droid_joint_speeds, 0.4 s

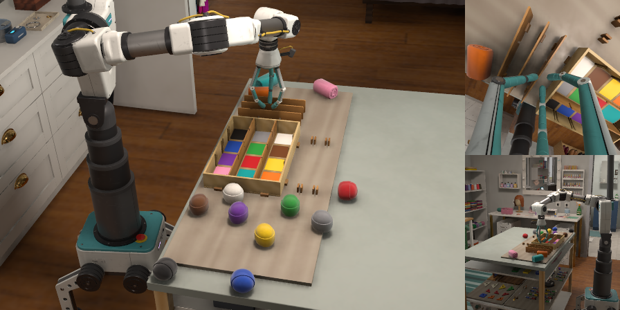R joints 105 8 -113 74 -72 74 -23, 558 86 92, -1 0 -100, -11 -99 0, 23, tips 0 -18 199, 15 10 199, -16 9 200. Torso joints 323. Base. Camera 668 -1788 1158, -11 82 -56, 99 10 -4

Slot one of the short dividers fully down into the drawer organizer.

[-0.02, 0.00, -0.01, 0.01, -0.02, -0.04, 0.04, 0.87, 0.000, 0.000, 0.000, 0.000, 0.000, 0.000, 0.000, 0.000, 0.000, 0.000, 0.000, 0.000, 0.000]
